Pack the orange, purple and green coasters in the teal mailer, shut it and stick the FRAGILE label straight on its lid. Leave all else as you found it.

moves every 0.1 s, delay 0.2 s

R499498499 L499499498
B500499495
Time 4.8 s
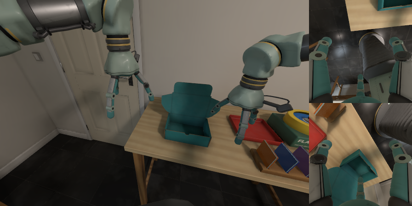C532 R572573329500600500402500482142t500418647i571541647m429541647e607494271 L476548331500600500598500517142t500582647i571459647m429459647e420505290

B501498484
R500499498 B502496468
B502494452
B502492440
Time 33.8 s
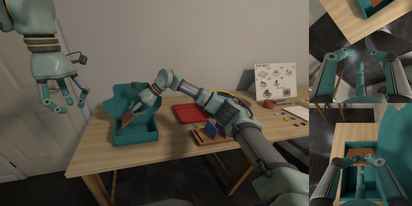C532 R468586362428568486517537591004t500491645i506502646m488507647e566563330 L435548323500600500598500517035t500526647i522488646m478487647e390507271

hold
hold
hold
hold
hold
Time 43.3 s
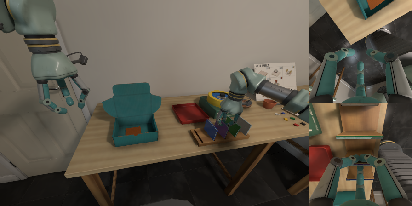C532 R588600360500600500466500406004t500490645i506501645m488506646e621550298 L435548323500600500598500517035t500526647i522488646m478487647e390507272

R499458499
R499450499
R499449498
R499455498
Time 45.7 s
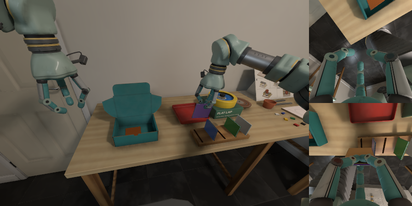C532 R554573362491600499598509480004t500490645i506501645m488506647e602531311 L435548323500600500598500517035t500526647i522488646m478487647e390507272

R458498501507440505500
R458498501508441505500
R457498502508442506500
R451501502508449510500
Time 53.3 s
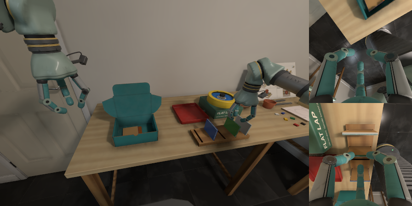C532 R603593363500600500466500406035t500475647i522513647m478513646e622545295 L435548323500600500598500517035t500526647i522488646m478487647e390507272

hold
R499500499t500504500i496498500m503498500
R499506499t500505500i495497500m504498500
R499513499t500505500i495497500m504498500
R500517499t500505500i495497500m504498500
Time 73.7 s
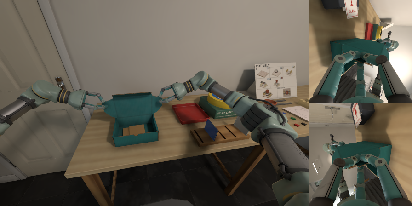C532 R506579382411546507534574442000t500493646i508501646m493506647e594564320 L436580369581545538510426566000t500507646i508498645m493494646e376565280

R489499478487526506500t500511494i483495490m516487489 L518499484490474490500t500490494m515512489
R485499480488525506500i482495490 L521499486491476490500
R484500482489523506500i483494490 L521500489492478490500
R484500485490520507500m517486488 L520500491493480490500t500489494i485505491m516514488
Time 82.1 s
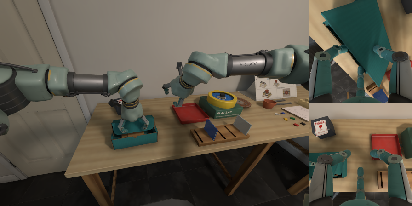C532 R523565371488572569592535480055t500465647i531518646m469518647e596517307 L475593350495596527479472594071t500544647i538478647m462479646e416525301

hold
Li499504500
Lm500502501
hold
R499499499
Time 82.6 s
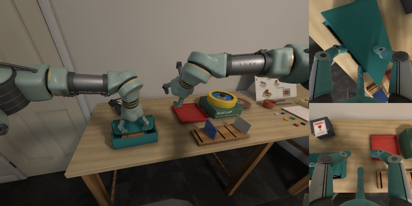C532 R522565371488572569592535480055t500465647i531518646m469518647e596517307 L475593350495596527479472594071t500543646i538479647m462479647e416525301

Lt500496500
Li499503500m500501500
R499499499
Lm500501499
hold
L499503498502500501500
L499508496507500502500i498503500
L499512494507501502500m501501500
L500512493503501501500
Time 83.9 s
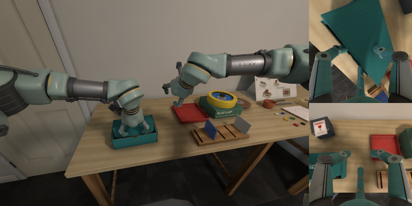C532 R522565371487572569592535480055t500465647i531518646m469518647e596517308 L475597348494595529480470593070t500543647i537478647m463479647e416527302

L499504499481500496500
L498505499481500496500t500496500
L499507499481500496500
L499509500482500496500m500501500
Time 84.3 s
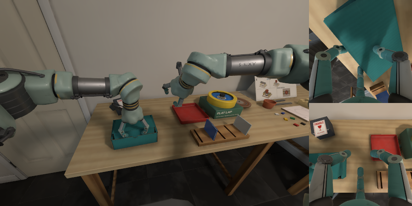C532 R522565371487572569592535480055t500465647i531518646m469518647e596517308 L475598347498600508479492597069t500543647i537479646m463479647e418530304

L499508500486500497500
L499505498t500497500i500499500m500499500
L499496497t500499500i501498500
L499485495i501497500
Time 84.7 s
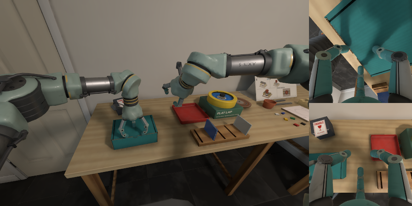C532 R522565371487572569592535480055t500465647i531518646m469518647e596517307 L475600347502600492479508597067t500540646i536481646m463479647e421533305

L496472494500504498500
L489460493502511497500t500502500
L477459489506521494500t500503500
L464464487509532491500
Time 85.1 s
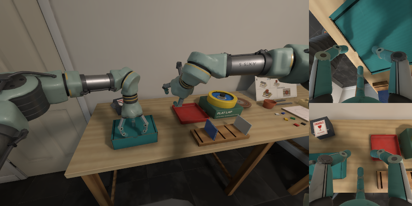C532 R522565370487572569592535480055t500465647i531518646m469518647e596517307 L475595346503600491481509598068t500540647i537479646m463478647e420529303

L453469485513541488500
L446472484515547487500
L443472484517550488500
L442472483520552489500
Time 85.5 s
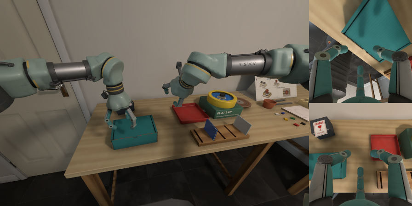C532 R522565370487572569592535480055t500465647i531518646m469518647e596517307 L460581342514599502529494595070t500543647i537479646m463478647e400525292

L445473484522550491500
L448475485522546493500
L455478487521540495500
L462481489518534496500
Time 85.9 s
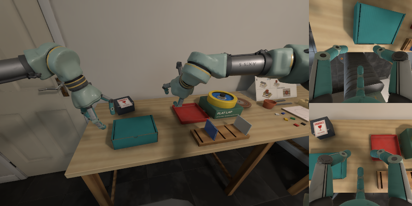C532 R523565371487572569592535480055t500465647i531518646m469518647e596517307 L443573337529595512572470563070t500543647i537479646m463478647e378528275

L471485491514526497500
L479489493510519498500
L488493496506512499500
L495496497503507499500
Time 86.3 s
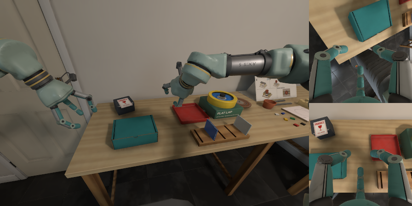C532 R523565371488572569592535480055t500465647i531518646m469518647e597517308 L429566334541590518587456521070t500543647i537479646m463478647e370532265

hold
hold
hold
R490503502500498500500t500505500i497498501m504497500
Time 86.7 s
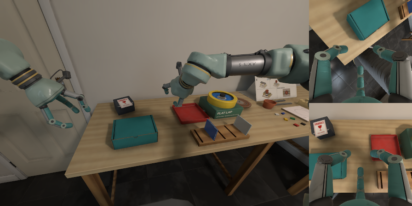C532 R523565371488572569592535480055t500465647i531518646m469518647e596517308 L428565333543589518588455514070t500543647i537479646m463478647e369532264

R478507507501496500500t500506500i491495501m505497500
R463514513502494500500t500506500i496498500m505497500
R451518517502492501500t500506500i494497500m505497500 L500499500
R444521520502491501500t500502499i498499499m503499499
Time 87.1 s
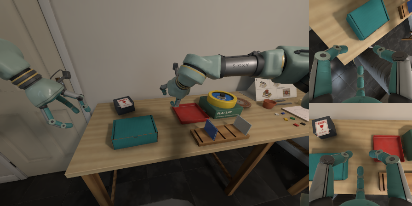C532 R514568374484571569592535485043t500471647i525515647m474515647e591518311 L428565334543589518588455514070t500543647i537479646m463478647e369532264

R440522521503491501500t500505498i493496498m506497498
R440522521504490502500t500501500i498499500m503499500
R439522521504490502500t500504500i496497499m504497499e451523523
R440523521503490502500t500507498i491495497m508495497e451524520
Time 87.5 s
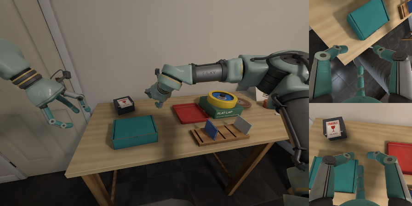C532 R495575381477569569593536495033t500475646i521512646m478513646e576524321 L428565334543589518588455514070t500543647i537479646m463478647e369532264

R440523521503490501500t500499500i501501500m499500500
R442524521503490501500t500496501
R445525521503491501500i506503502
R455528521503493502500m498501501
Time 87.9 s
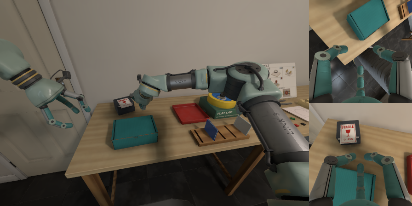C532 R470586390467566567592537509032t500476646i520512646m479512646e558533327 L428566333543589518588455514070t500543647i537479646m463478647e369532264

R466531519502495501500
R480531516
R490526511501499501500
R497516506
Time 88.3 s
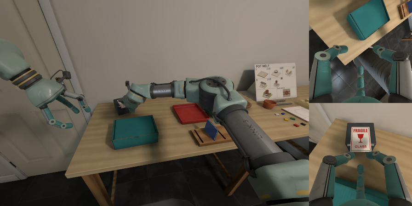C532 R459596396462565566591538515035t500475647i522512647m478513646e545544330 L428566333543589518588455514070t500543647i537479646m463478647e369532264

R500507502
hold
hold
hold
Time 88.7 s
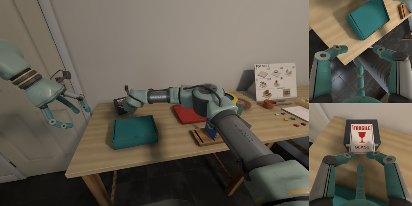C532 R457600398462564566591538515035t500475647i522512647m478513646e543548330 L428565333543589518588455514070t500543647i537479646m463478647e369532264

hold
R502498499
R503497499
R504497499
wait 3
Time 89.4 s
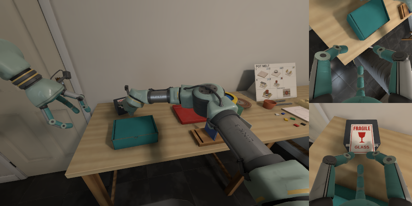C532 R458600398462564566591538515035t500475647i522512647m478513646e544548330 L428565333543589518588455514070t500543647i537479646m463478647e369532264

R499500507t500502500i498499500m502499500
R496502515t500505500i496498500m504498500
R493502519i496498500
R492502517t500505500i496498500m504498500
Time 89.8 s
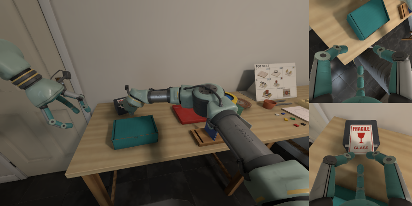C532 R457600402462564566591538515029t500478647i520511647m480511646e542549330 L428565333543589518588455514070t500543647i537479646m463478647e369532264

R494501512t500505500i496497500m504498500
R496500507t500505500i496497500m504498500
R499498503t500505500i495497500m504498500
Rt500505500i495498500m504498500
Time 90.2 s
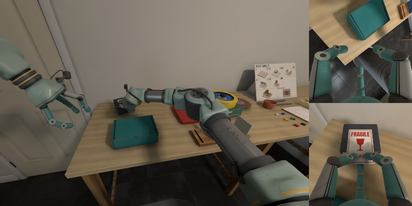C532 R454601406462564566591538515018t500484647i515508647m485509646e537552330 L428566333543589518588455514070t500543647i537479646m463478647e369532264

Rt500505500i495498500m504498500
R501499499t500505500i495497500m504497500
Rt500505500i494497500m500499500
Rt500505500i494497499m500500499
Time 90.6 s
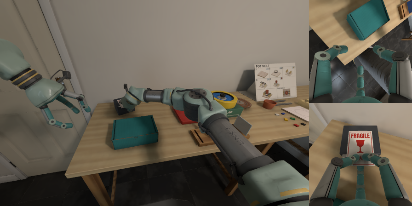C532 R454601407462564567591538515009t500490647i511506648m487507647e536552330 L428565333543589518588455514070t500543647i537479646m463478647e369532264

Ri497499499m503499499
Rt500503498i493497496m508496497
Rt500505496i490495494m512493494
Rt500507495i488494492m515491492
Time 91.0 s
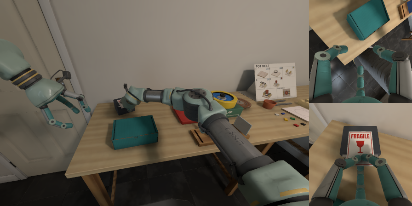C532 R454601407462564567591539515006t500493647i508504647m486508648e536552330 L428565333543589518588455514070t500543647i537479646m463478647e369532264

hold
R502500498
R503496496i489495494
R505490493
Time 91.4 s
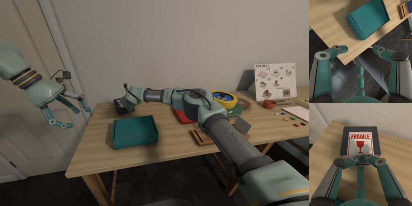C532 R454600407461564567591539516002t500493646i507503646m490506646e536552330 L428566334543589518588455514070t500543647i537479646m463478647e369532264

R507485489
R508480486
R510475484t500506497i492496495m506496496
R510474483t500504498i493497496m504497497
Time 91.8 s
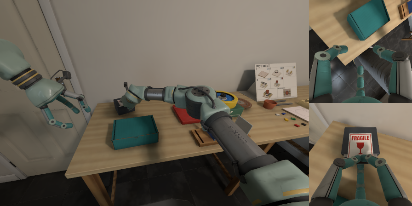C532 R456595403462564567591539515000t500493645i507503646m493505645e539548329 L428565333543589518588455514070t500543647i537479646m463478647e369532264

R511474482
R511473481
R512472480
R513470478
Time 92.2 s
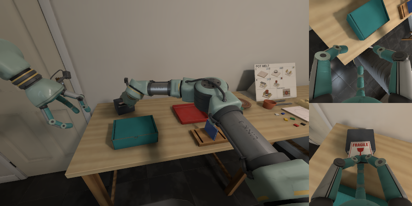C532 R459586397462564567591538515000t500493645i507503646m492505645e545541329 L428566333543589518588455514070t500543647i537479646m463478647e369532264

R515467476
R515466475
R513470477
R511476482
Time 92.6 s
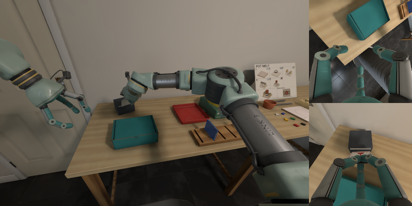C532 R464575389462564567591539515000t500493645i507503646m492505645e552532327 L428565333543589518588455514070t500543647i537479646m463478647e369532264

R507486489
R504492495
hold
hold
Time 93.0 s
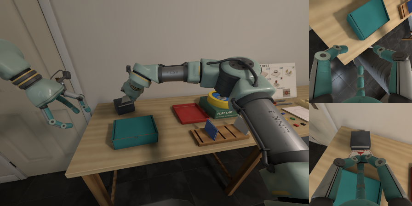C532 R466571386462564566591538515000t500493645i507503646m492505645e556527325 L428565334543589518588455514070t500543647i537479646m463478647e369532264

hold
R504500488500503500500e498493497 L508504505t500496500i497502500m504502500
R507502475500506500500e499489495 L514510514499500499500t500488500i490506500m510506500
R510505457500510500500 L524518525499499497500t500488500m510506500
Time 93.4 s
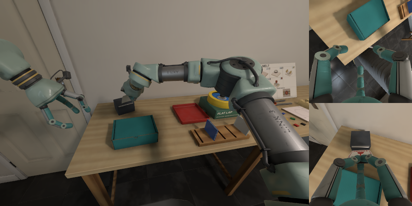C532 R466571385462564567591539514000t500493645i507503646m492505645e556526325 L428566334543589518588455514068t500542647i537479646m464479647e369532264

R513507445500514500500 L530524532498499496500t500488500i490506500m510506500
R515508439500516500500t500505498m506496497 L535528538498499496500t500489500i490506500m510506500
R515508440500516500500t500506497i492496495m507496496 L537530540498500496500t500495500i492505500m504503500
R513506450500513500500i490495495m508495496 L536530539498500496500t500496500i496502500m505503500
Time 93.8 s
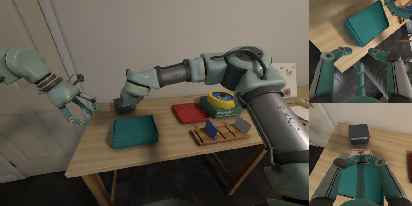C532 R471573365474564572592539499000t500493646i507503646m492505645e555518322 L439575347547587515586451516035t500525647i523487646m478487647e376536275

R510505463500510499500t500507496i490495494m508494495 L534528536499500496500m502501499
R506502479 L527522529499499497500t500494498i495503498m508504497
R503500490t500504498i493497496m505496497 L520515521500499497500t500498499i498501499m503502499
L512507511t500495498i493504498m507504498
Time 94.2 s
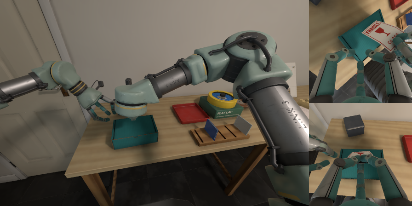C532 R474575354483564575592538489000t500494645i506503646m492505645e549513318 L450585359550585513584448517025t500520646i518489645m483490645e386542288

R501499498 L506503504t500502501i501499501m497499501
L502499500
Lm496498502
hold
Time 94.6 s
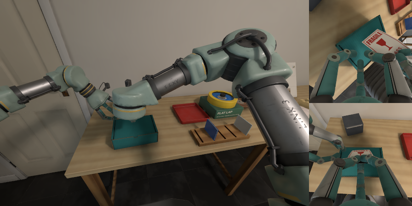C532 R474575353483564575592538488000t500493646i507503646m492505645e549512318 L452586361552585514583447518025t500521646i517490646m483490645e388544291

hold
hold
R500504507500501502500
R499510514499503503500
R498515517499503503500
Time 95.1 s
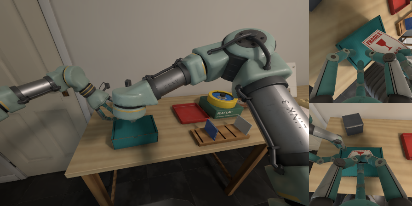C532 R474576355483564575591539488000t500493646i507503646m492505645e549513318 L452586361552585514583447518028t500522646i519489646m481489647e388544291

R499516514
R500516506500501501500
R501515498
R503516491
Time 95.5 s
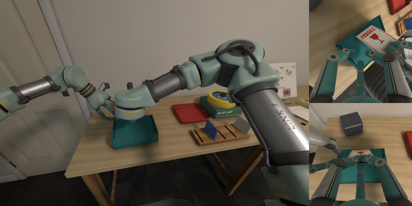C532 R473582359483564575590541485000t500493646i507503646m492505645e548518321 L452586361552585514583447518028t500522646i519489646m481489647e388544291

R504516486
R504517486
R504517487 L503500500
R503518489 L512503502
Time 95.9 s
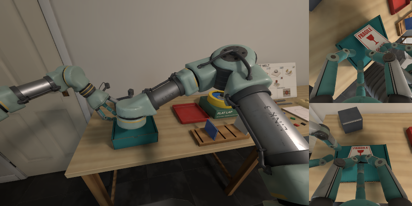C532 R474589355483564575590541485000t500493646i507503646m492505645e547521323 L452586361552585514583447518028t500522646i519489646m481489647e388544291

R503517490 L524507506
R503517491 L537511510
R503515493 L544515513
R502510495 L543518512e532507522
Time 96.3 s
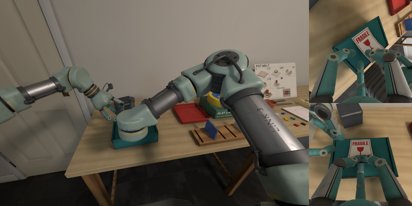C532 R475594352483564575590541485000t500493646i507503646m492505645e545524324 L459589363552585514583447518028t500522646i519489646m481489647e393545294

L536521510e528510519
L523521506
L512520502
L504513499
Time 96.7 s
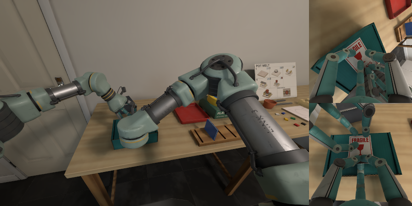C532 R475597351483564575590541485000t500493646i507503646m492505645e543526324 L472597367551585514583447518028t500522646i519489646m481489647e401548300

hold
Rt500505498i492496496
R501498499 Li500499501m498497501
Rt500506497i491495495m507495496 Lm498496501
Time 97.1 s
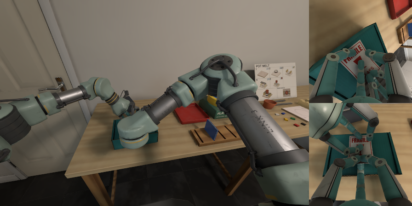C532 R475598351483564575590541485000t500493646i507503646m492505645e543526324 L472599368552584514583447517026t500522646i519490646m482492646e402550301

Rt500505498i493496496m506496497
Rt500502499i498499499m502499499 Lm497495502
R501498499t500499500i501500500m499501500 Li501498501m497494502
Rt500498500i502501500m498501500
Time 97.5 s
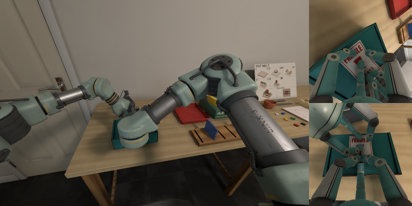C532 R475597351483564575590541485000t500493646i507504647m492505646e543526324 L472599368552584514583447517026t500522646i518490646m482491646e402550301

Rt500496500i503502500m497502500 Li502498501m497494502
R501498499t500496500i503502500m497502500 Lm497493502
Rt500494500i504503500m495502500 Li502498502m496493503
Rm495502500
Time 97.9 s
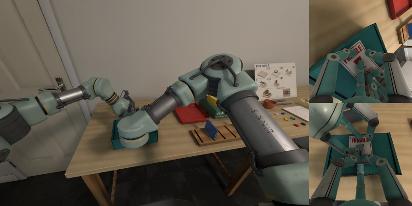C532 R475597351483564575590541485009t500489646i510505647m488508647e543526324 L472599368552584514583446517026t500522646i518490646m482491646e402550301

Li502497502m496493503
Rm497501499 Li503497501
Lm496492502
R500498498
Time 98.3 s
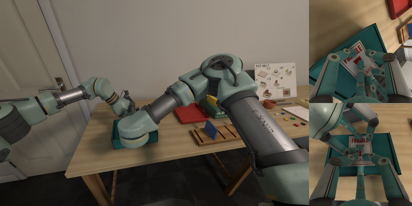C532 R475597351483564575590541485017t500485646i513507647m483510647e544526324 L472599368552584514583446517026t500522646i518490647m482490646e402550301

Rm501499499 Li503497501m495492502
R501497497 Lm495492503
R501497496499500500500m502498500
Li504498502m494492503
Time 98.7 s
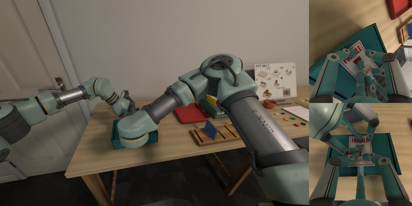C532 R475597351483564575590541485017t500485646i513507647m483510646e543525324 L472599368552584514583446517027t500522646i518489646m482489646e402550301

Rm503498500
Rm503498500
R501499499499500500500
Lm493493503
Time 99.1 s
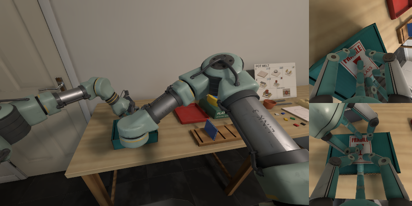C532 R475597351483565574590541485015t500485646i513507647m485508646e544525324 L472599368552584514583446517027t500522646i519489647m482489646e402550301

Li503497501
hold
R500499499
hold
R500499498
R501499497499500500500 Lm492492503
R502499495497500499500
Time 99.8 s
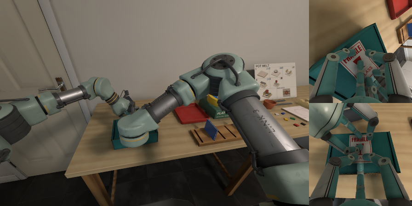C532 R475597350483566574590540484014t500485646i513507647m486508646e544525324 L472599368552584514583446517028t500522646i519489647m482489646e402550301

R502498493496500499500 Li502497501
R503498490495500499500
R503498488493500499500
R504498486492500498500
